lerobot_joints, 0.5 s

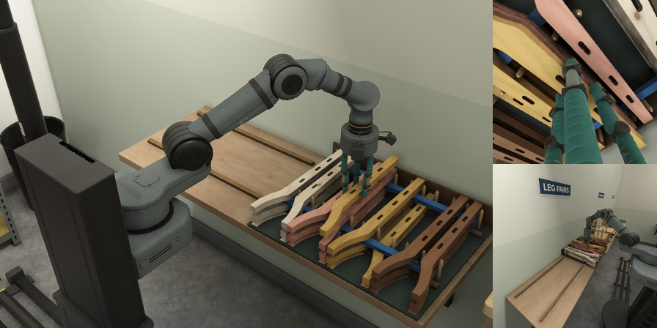R joints 2 26 55 69 -18 67 133, 627 -223 121, -1 0 -100, -1 100 0, 44. Torso joints 784. Base. Camera -531 -944 1159, 58 58 -57, 68 -73 -5
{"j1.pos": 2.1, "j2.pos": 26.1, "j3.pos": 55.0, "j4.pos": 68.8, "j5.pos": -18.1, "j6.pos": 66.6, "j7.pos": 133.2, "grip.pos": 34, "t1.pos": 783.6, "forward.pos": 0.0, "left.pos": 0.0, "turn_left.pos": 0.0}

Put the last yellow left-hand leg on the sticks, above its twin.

{"j1.pos": 1.9, "j2.pos": 26.1, "j3.pos": 54.8, "j4.pos": 69.0, "j5.pos": -18.1, "j6.pos": 66.6, "j7.pos": 133.4, "grip.pos": 25, "t1.pos": 783.6, "forward.pos": 0.7, "left.pos": -101.5, "turn_left.pos": 0.0}
